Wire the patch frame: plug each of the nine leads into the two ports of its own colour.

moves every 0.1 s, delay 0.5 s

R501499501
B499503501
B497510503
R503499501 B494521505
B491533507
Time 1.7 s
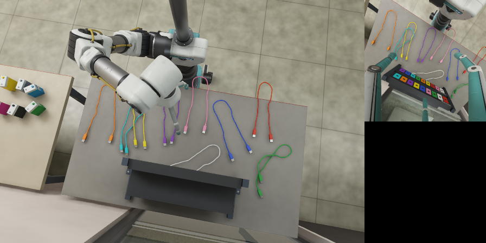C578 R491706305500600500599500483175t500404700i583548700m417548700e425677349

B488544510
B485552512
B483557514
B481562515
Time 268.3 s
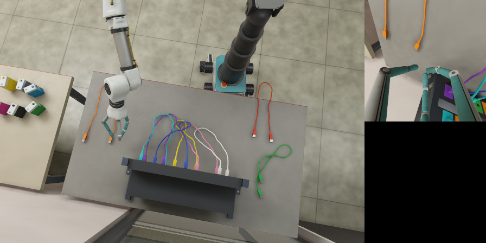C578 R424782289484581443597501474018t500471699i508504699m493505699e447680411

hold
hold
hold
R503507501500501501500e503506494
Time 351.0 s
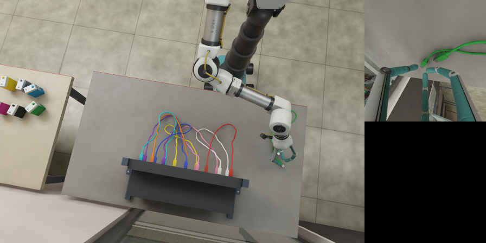C578 R624793263534581452579503561018t500471700i507504699m492504700e527726353

hold
R501507501
R501515501
R500520500
R500519500
R500513500
hold
Ri506501502
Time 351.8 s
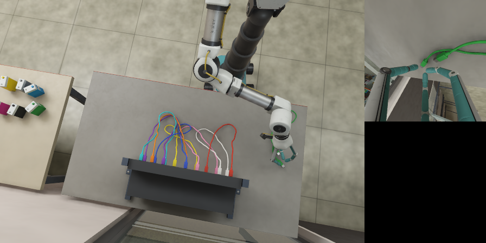C578 R624794263534581452579503561018t500471700i507504699m492504700e528726354

Ri511501503
Ri516502504
R499503501499500500500i519502504
Ri520501504
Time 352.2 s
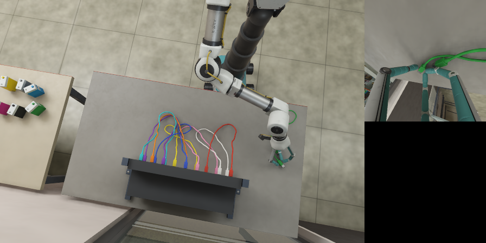C578 R624799263534581452579503561016t500471700i503504698m492504700e529727354

Ri520501504
Ri518501503
R499506502i516502502
R499504502500501501500i514502502
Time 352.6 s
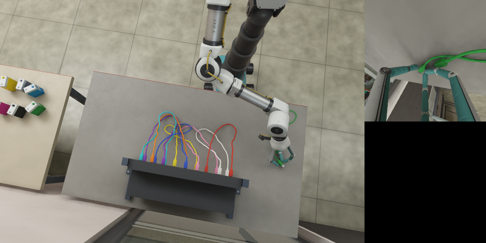C578 R625799263534581452579502561017t500471700i505504699m492504700e530727354

R499500503499504501500i512502502
R500497503499509500500i511503502
R501496503499514500500i508503502
R502497503499518500500i503503501
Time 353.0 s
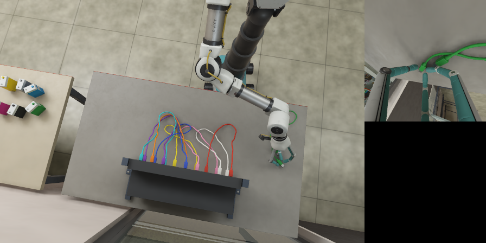C578 R625798263535581452579502561020t500471700i509504700m492504700e529727354

R503497502499520500500i496502500
R503497502499519500500i489499498
R503496501499518501500i492498498
R502497501499514501500i497498499
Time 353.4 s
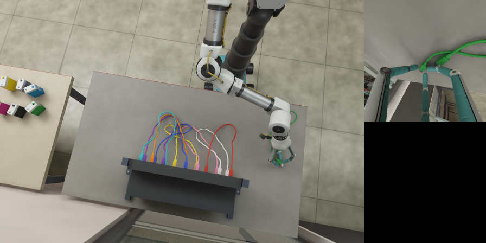C578 R624798263531581450584502555023t500471700i514505701m492504700e531729355

Ri501499500
hold
hold
hold
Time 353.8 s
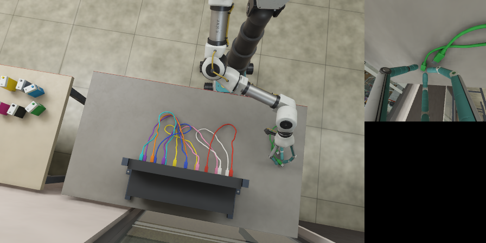C578 R624797263519581444593503536019t500471700i506506700m492504700e538732358

hold
R502492501
R502485501
R503485501501500499500
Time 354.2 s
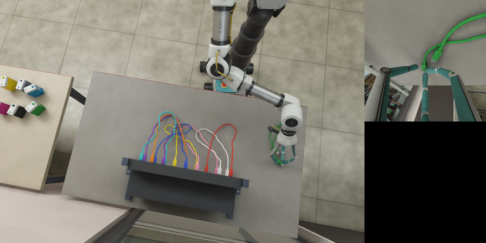C578 R624797263515581443596503529018t500471700i507505700m492504700e541733359

R504491501
R504497501
hold
hold
hold
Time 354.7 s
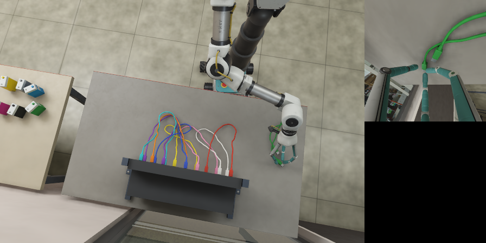C578 R624794263515581443596503529018t500471700i507505700m492504700e540732358

hold
R499507503500498500500
R497514504499497500500e493501501
R495519504499496501500e492502502
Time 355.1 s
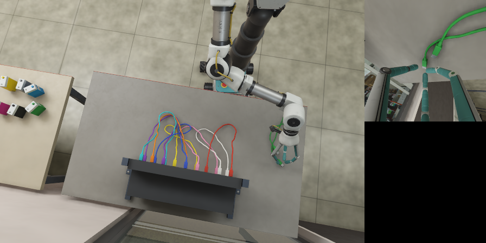C578 R625793263515581443596502529018t500471700i507505700m492504700e541732358

R496518502
R497512500
hold
hold
Rm502501500
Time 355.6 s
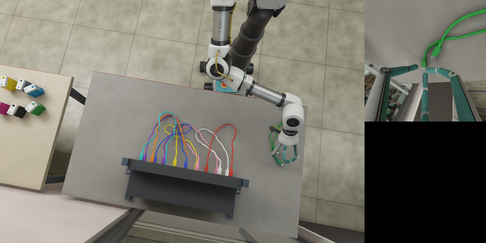C578 R625796263517581443595502531018t500471700i507505700m492504700e539732358

R500502500501500500500m504501500
Rm505501500
Rm506501500
Rm506501500
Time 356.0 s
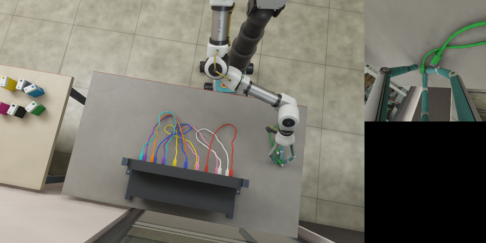C578 R624799263517580443594503533019t500471700i507505700m491504700e539733359

R500504501m507501499
R500506500
R499507500501501501500
hold
Rm506502499
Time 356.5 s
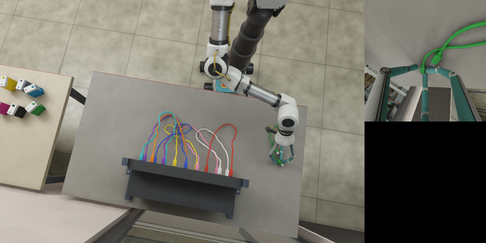C578 R624799263518580443594502533018t500471700i507505700m492504700e538732359

hold
Rm506502499
Rm507502500
R499506501
R499507501m507502501
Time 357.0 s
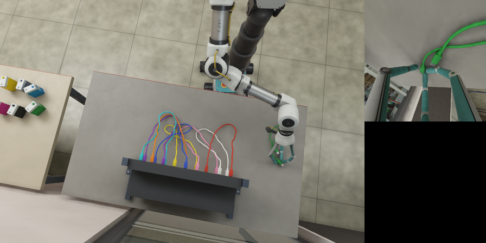C578 R624799263517580443594503533018t500471700i507505700m492505699e539733359

R498509502502501501500
Rm508501502
hold
Rm509501500
Rm510502498
Rm511502496
R498510500m511503496
R497511500m512503496
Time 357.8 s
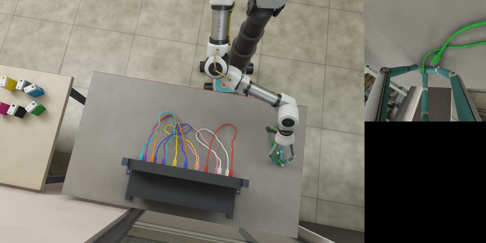C578 R624799264517580443595502532019t500471700i507505700m491504701e539733359

R497512500503501501500m513503496
R497512501m514502497
R497512501m513502500
R497512501502501502500m511503502
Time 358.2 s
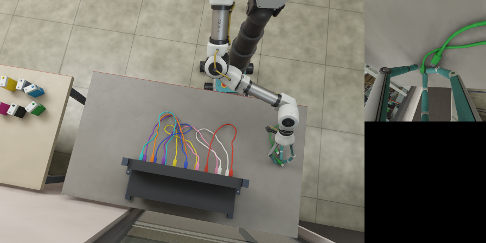C578 R624799263517580443595502532019t500471700i507505700m491505699e539733359

hold
hold
Rm511503502
Rt500511500i493495496m506502501
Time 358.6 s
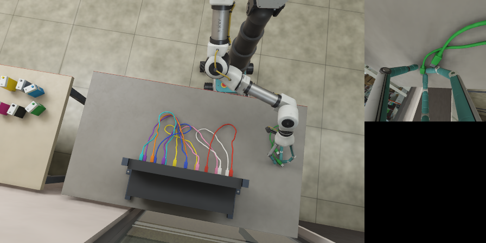C578 R623800263518581443595502532020t500471700i507505700m491505698e539733359

Rt500516497m502501500
Rt500519495m513493494
Rt500519494i496496498m517492493
Rt500519494i495493497
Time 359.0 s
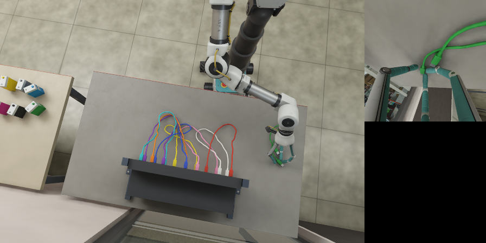C578 R623799263517580443595502532019t500471700i507505700m491505700e539733359

Ri493490496
Ri491487495
Ri490484494
Ri490483493
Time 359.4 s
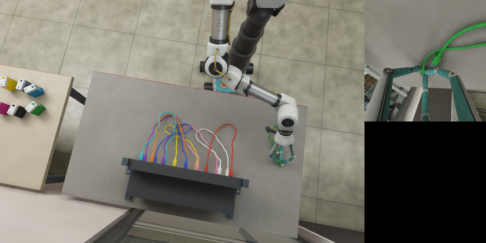C578 R623800263517580443595503532012t500480699i502503697m490507698e539733359

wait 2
R498502500
R495493502
R484487510502506501500
R470483520501511501500
R461483531500514501500i495494497
R454485537500516501500i491492494
R453487540500517501500i488487493m509496496
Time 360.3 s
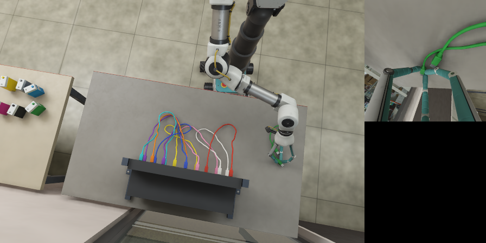C578 R623800263517581444595502532011t500480699i502503697m490506698e539732359

R454485542500517501500i489483493m508496496
R457480544500516501500t500511496i490481492m507498497
R460476545500514501500t500512496i491480493m507499498
R462472545500513501500
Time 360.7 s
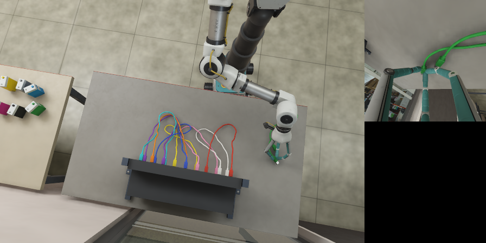C578 R613795269510582443598503521004t500485697i505507699m500501695e530736363

R463471545500513501500e476505521
R463470544500513501500
R461468539500514502500
R457467525500514502500
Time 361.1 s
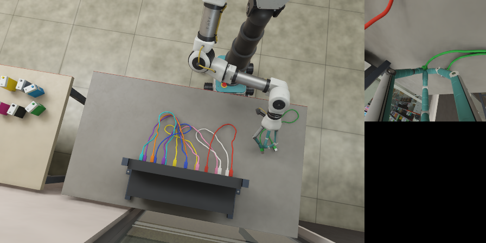C578 R597790283499582442600503503002t500488696i506506699m501499694e520740372

R453466508501514502500
R453468487500513501500
R454471471500512501500
R457474460500511501500
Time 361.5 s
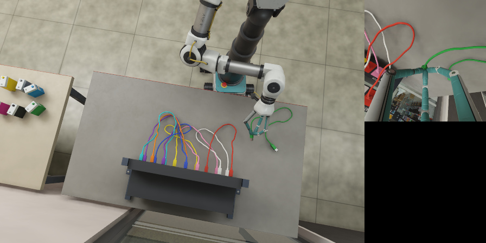C578 R584781297491582443599504489004t500488696i508505700m503499694e512742380

R458475455500510501500
R459476454500509501500
R459476453500509501500
R459476453500509501500
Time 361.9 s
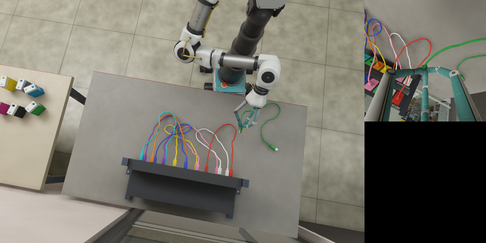C578 R568771299482582445597505475004t500488696i508505700m503499694e507740380

R459478454500509500500
R460487455499509500500
R463497458499508500500
R471505463499506501500e496487487
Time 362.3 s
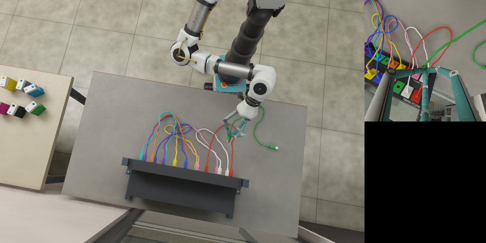C578 R554763285475582448593506464004t500488696i509505700m503499694e504734373

R481507470499504501500
R490505481
hold
R500500498500500500500
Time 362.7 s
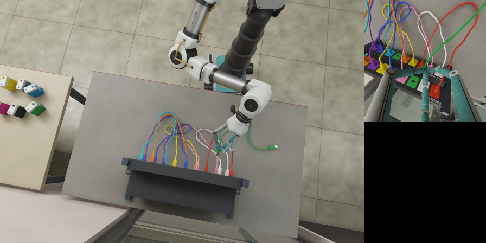C578 R540757270470582451589506455004t500488696i509505700m503499694e503729366

hold
hold
hold
R503498510
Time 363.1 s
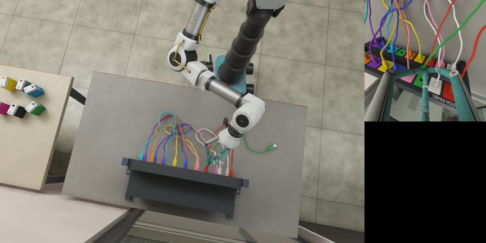C578 R533760260467581452587506450004t500488696i509505700m503499694e503726363

R505498521499500499500
R507498537498502498500
R509498549495504496500
R510503557493506494500
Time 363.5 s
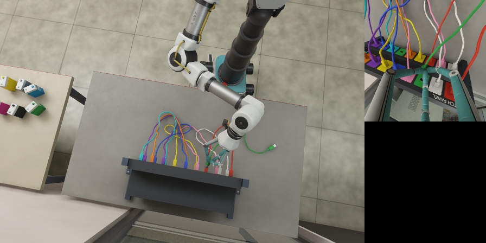C578 R533760259467581452587506450004t500488696i509505700m503499694e503726363

R511510559492507493500
R510519556492508492500
R510525552492507493500
R509529549492507493500
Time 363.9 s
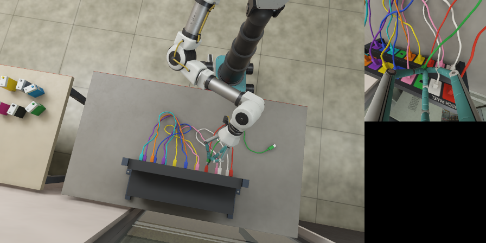C578 R534760266468581451586504450004t500488696i509505700m503499694e501730369

R509531549492507494500
R510531549492507494500e489512551
R510531549492507494500
R509531548492506494500
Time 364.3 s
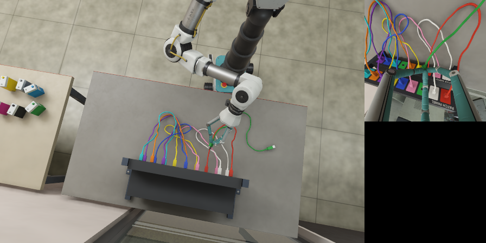C578 R538764284470579447582493443004t500488696i509505700m503499694e497737384

R509532548491506494500
R509532547491506495500
R509533545492506495500
R507534534494504496500
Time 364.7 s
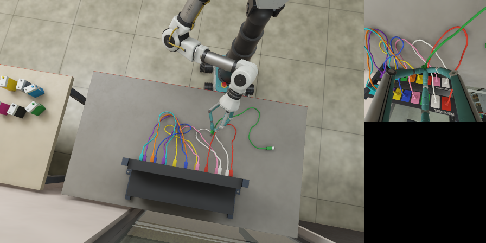C578 R540774300472576442577481439004t500488696i509505700m503499694e495742400

R505535523496503498500
R503530512497501499500e497499513
R502524506e497499506
R502515503e496498502
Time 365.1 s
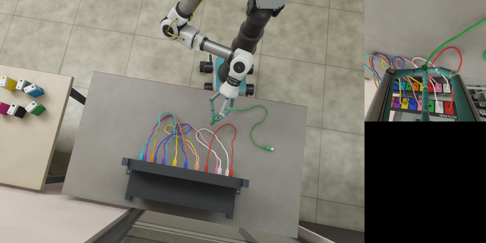C578 R543784314472572436571470436004t500488696i509505700m503499694e493744417

R501507501
hold
hold
hold
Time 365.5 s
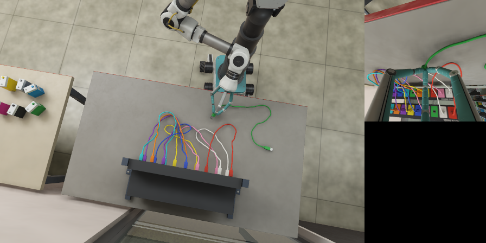C578 R544795322472570434568465435004t500488696i509505700m503499694e493744423

hold
Rt500489500i495497498m489506505
Rt500491500i494497498m485509507
Rt500491499m484510506
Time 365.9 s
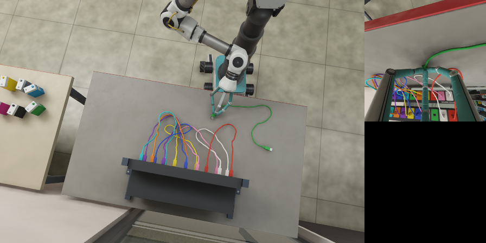C578 R544797322472569433568465435004t500488696i509505700m503499694e493744423

Rt500492500i501500500m496503502
Rt500496501i503502501m503498499
Rt500497503i504502501m505497499
Rt500498503
hold
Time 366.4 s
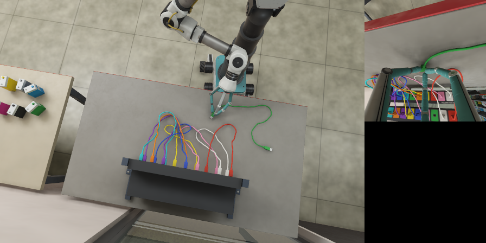C578 R544798322472569434568465435013t500479696i503502698m489507701e493744423

Rt500498501
hold
hold
R502499500505498503500
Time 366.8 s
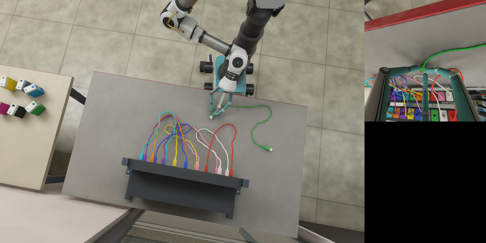C578 R544798322472569434568465435018t500472699i507504699m492505700e493744423

R503499499510497506500
R503499498514495508500
R504499497516494510500
R503499498517493511500
R504500498516493512500
R503503499515494511500
R503505499512495509500
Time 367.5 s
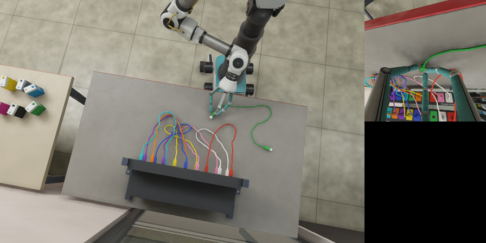C578 R544798322471572437570471435018t500471700i507504699m492504700e494745420

R502504500508496506500
hold
hold
Ri501500501
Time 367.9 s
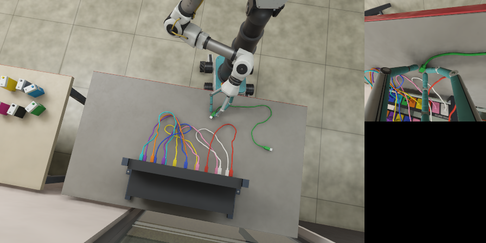C578 R545798321466579449577492437018t500471700i507504699m492504700e499747412

Ri501500502
Ri502500502
Rt500510500i501500500m507496496
Rt500518496i494496496
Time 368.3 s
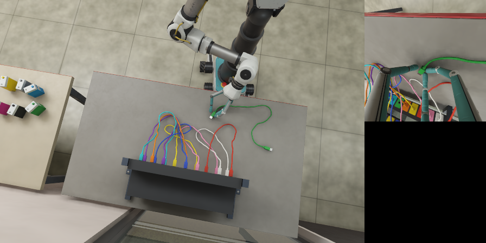C578 R545800322463581454580503440018t500471700i507504699m492504700e501747409

Rt500518495i491494495m506497497
Rt500519494i490494494m506495497
Rt500519493i488490493m510490495
Ri487486493m512487494
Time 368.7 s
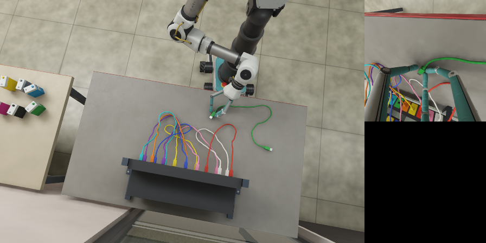C578 R545800322463581454580503440014t500474700i506504700m494503699e501747409

Rt500518494i488484493m511484493
Ri489482492m511482492
Ri490481492m510480492
hold
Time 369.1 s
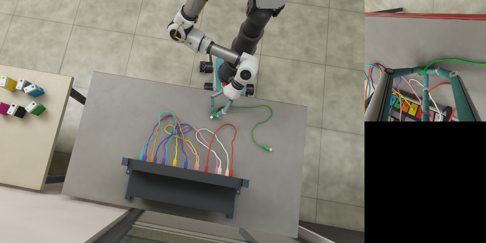C578 R545800322463581454580503440008t500483698i505506698m496506698e501747409

hold
hold
R502489501
R501478500
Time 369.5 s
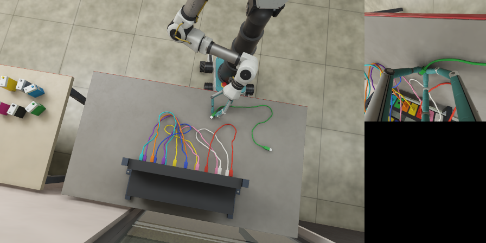C578 R545800322463581454580503440007t500482698i505503698m496503697e501747409

R501461499500498500500
R500450497500496500500e491493488
R499440495500493500500e487490484
R498435494499491500500
R497432493499490500500
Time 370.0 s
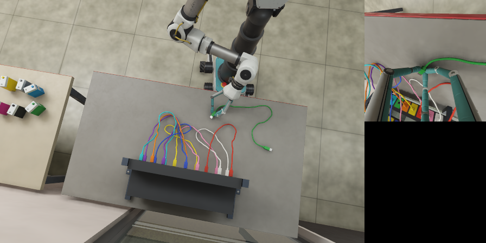C578 R545799322463581454580503440007t500481698i505502698m496502697e501747409

R497434489499490500500
R495444477500489500500
R492458462500489500500
R489474448499489500500
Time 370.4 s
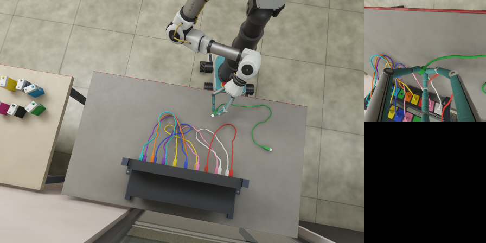C578 R545783320466581452583502444007t500481698i505502698m496502697e498745404

R488486440499489500500
R487493437499489500500
R487495436499489500500
R487496436499490500500
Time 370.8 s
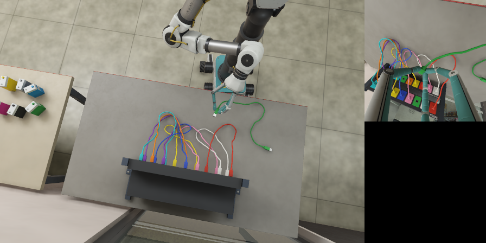C578 R544763315472581448589501455007t500481698i505502698m496502697e495741396

R487496436499490499500
R487496437499490499500
R487496440499490499500
R490497450
